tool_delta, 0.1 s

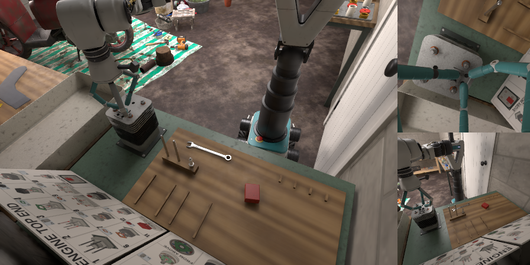R -266 486 483, 0 100 0, -57 0 -82, 18, tips 0 -15 167, 14 8 168, -13 8 168. Base. Camera 662, -6 78 62, 100 7 0

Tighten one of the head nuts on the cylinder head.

R470503494500500521500t500501500i500499499m500500500
